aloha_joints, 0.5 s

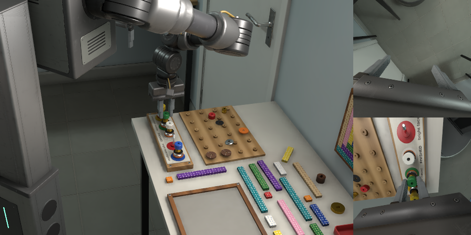R joints 60 26 -99 99 -72 -30 111, 405 -174 79, 0 0 -100, -76 65 0, 24. L joints 38 -6 -6 65 -3 -103 11, 632 173 171, 0 0 -100, 0 100 0, 110. Torso joints 888. Camera -801 -832 1010, 73 37 -57, 48 -88 3
[0.670, -0.098, -0.105, 1.127, -0.051, -1.804, 0.193, 1.00, 1.049, 0.454, -1.719, 1.723, -1.250, -0.516, 1.933, 0.22, 0.888]

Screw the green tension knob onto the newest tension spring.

[0.673, -0.099, -0.105, 1.122, -0.051, -1.802, 0.193, 1.00, 1.035, 0.457, -1.700, 1.714, -1.257, -0.525, 2.462, 0.00, 0.888]
